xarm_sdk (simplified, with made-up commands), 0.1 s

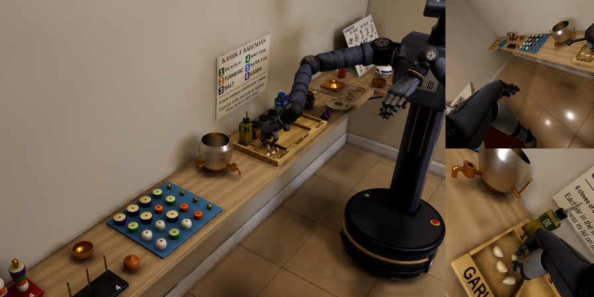R 594 -484 42, -9 -3 -100, 38 -92 0, 4, tips 16 33 124, 16 58 125, 7 45 63, -10 43 56, -22 42 51. L 546 15 367, 0 0 -100, -93 37 0, 96, tips 15 12 123, 21 -106 124, 4 -106 125, -13 -107 122, -28 -104 102. Base. Camera 2205 463 1192, -68 -51 -53, -60 80 1
right.set_servo_cartesian([593.8, -483.9, 41.7, -179.8, 5.2, 22.6])
right.set_gripper_position(31)
right.move_thumb(15.7, 32.9, 124.0)
right.move_index(16.1, 57.9, 125.2)
right.move_middle(6.6, 44.9, 63.1)
right.move_ring(-10.0, 42.7, 55.9)
right.move_little(-22.0, 42.1, 50.5)
left.set_servo_cartesian([546.0, 14.9, 366.8, 179.8, 0.1, -111.6])
left.set_gripper_position(850)
left.move_thumb(15.0, 12.0, 123.1)
left.move_index(21.1, -105.6, 124.2)
left.move_middle(4.0, -106.2, 125.3)
left.move_ring(-12.6, -106.9, 121.5)
left.move_little(-28.2, -104.4, 102.2)
base.move(0.0, 0.0, 0.0)

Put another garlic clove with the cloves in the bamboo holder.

right.set_servo_cartesian([593.2, -484.6, 30.4, -179.9, 5.1, 22.6])
right.set_gripper_position(0)
right.move_thumb(17.1, 43.9, 120.9)
right.move_index(17.6, 48.4, 122.0)
right.move_ring(-10.1, 43.0, 55.9)
right.move_little(-21.6, 42.1, 50.4)
left.set_servo_cartesian([545.5, 15.2, 367.0, 179.8, 0.1, -111.6])
base.move(-0.1, 0.0, 0.0)
